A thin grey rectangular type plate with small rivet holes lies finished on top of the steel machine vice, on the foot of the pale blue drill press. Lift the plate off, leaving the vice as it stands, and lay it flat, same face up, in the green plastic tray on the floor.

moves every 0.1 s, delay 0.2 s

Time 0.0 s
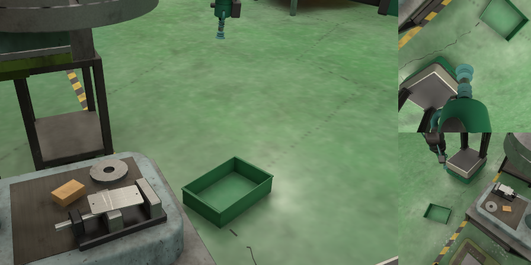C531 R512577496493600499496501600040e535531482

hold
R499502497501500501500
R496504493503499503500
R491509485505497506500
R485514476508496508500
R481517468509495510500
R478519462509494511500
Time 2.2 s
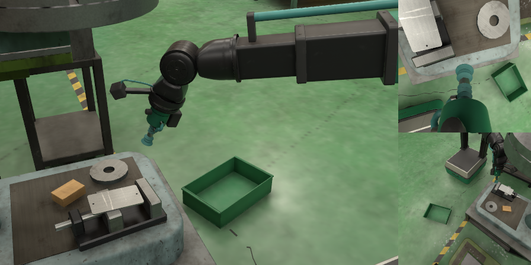C531 R468613420466594505456479587040e511563415

R477519468498494484500
R479518474498495483500
R481517480499496484500
R486514487499497487500
R491509493499498492500
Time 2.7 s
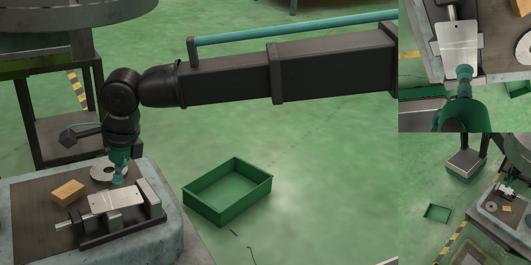C531 R456623405494600501444496583040e486570404

R495504497499499496500
R498502499500499498500
hold
hold
R500499501500500500460
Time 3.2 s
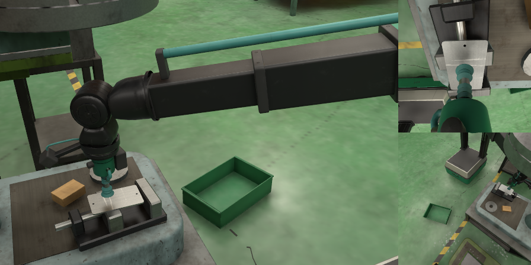C531 R455625404500600500443500582040e479572402

R500501501
R500504500
R501506500
R501506500
R500505500
R500505500
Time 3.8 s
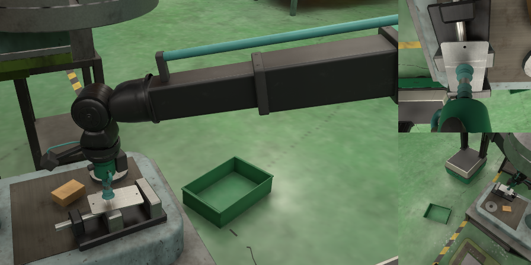C531 R455627404500600500443500582000e479574403

R501506500
R501506500
R500505500
R500505500
R500500500
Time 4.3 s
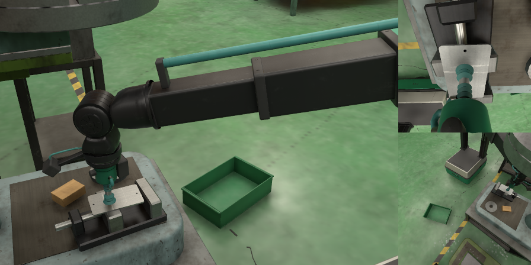C531 R455630404500600500443500582000e479577403

hold
hold
hold
hold
hold
R499496500
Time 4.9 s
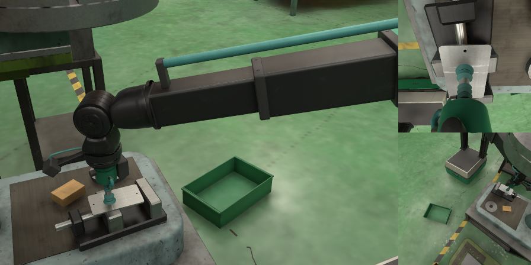C531 R455630404500600500443500582000e479577403

R499493501
R500487500
R501482500
R501482500
R500486500
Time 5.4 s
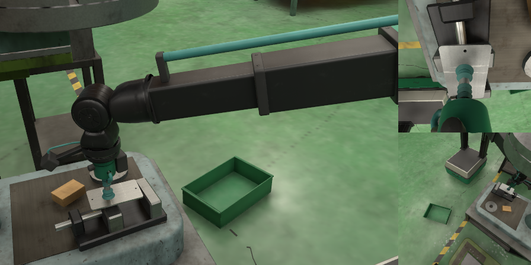C531 R455625404500600500443500582000e479572403

R500492500
R500497500
hold
hold
R503500506500501502500
R507500513500501505500
